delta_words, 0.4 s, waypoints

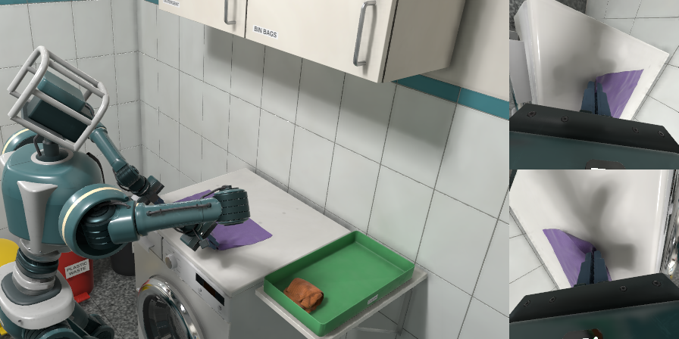R -69 979 1358, 48 78 41, -59 63 -51, 3. L -273 986 1589, 47 78 41, 60 -63 49, 2. Base. Camera 1854, 3 46 89, 100 -6 0

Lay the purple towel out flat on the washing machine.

R up 2 tipaway 0 open 4 L up 2 open 15 B500500500
